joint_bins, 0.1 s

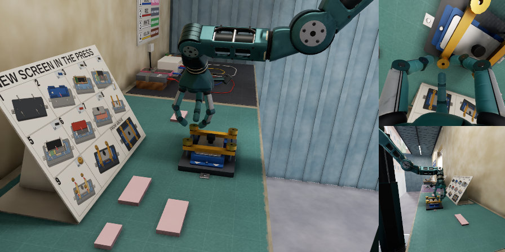R joints -64 32 57 -40 -89 -89, 351 391 76, 0 0 -100, -89 45 0, 38, tips 0 -26 152, 24 14 151, -23 13 152. Torso joints 838. Base. Camera -487 620 408, 90 -23 -37, -23 -97 5

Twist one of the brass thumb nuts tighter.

127 124 138 129 130 116 68 128 128 128 128 128 129 128 128 128 128 128 128 128
